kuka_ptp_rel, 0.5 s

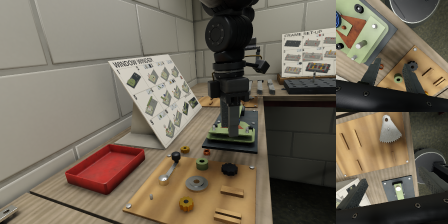R joints 122 42 -124 114 -71 16 -124, 484 -324 1033, 0 0 -100, -98 -20 0, 110. L joints 103 17 -111 131 -69 -1 58, 383 131 944, 0 0 -100, -60 80 0, 48. Torso joints 755. Base. Camera 235 549 1126, 59 -75 -29, -80 -59 -11

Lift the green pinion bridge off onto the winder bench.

R: PTP_REL {A1 -0.06, A2 -0.17, A3 0.03, A4 -0.05, A5 0.01, A6 0.00, A7 0.11}
L: PTP_REL {A1 -3.09, A2 -9.36, A3 -0.45, A4 -12.32, A5 1.11, A6 1.20, A7 -24.79}
